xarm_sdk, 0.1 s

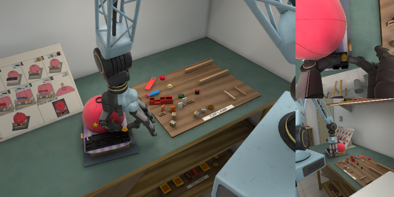R 542 171 67, 1 0 -100, -64 -77 -1, 14, tips 0 -21 159, 30 97 175, 0 16 160, -30 96 176. Camera 77 481 656, 56 -52 -64, -71 -70 -6
arm.set_servo_cartesian([541.7, 171.4, 67.5, -179.7, -0.2, -39.7])
arm.set_gripper_position(76)
arm.move_thumb(0.0, -20.6, 158.7)
arm.move_index(30.3, 96.7, 175.3)
arm.move_middle(0.0, 16.3, 160.3)
arm.move_ring(-30.3, 95.7, 175.6)

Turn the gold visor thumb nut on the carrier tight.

arm.set_servo_cartesian([540.7, 172.3, 68.3, -180.4, -0.1, -37.2])
arm.set_gripper_position(0)
arm.move_thumb(0.0, -15.6, 155.7)
arm.move_index(30.3, 96.2, 175.5)
arm.move_middle(0.0, 8.3, 156.3)
arm.move_ring(-30.3, 95.8, 175.5)
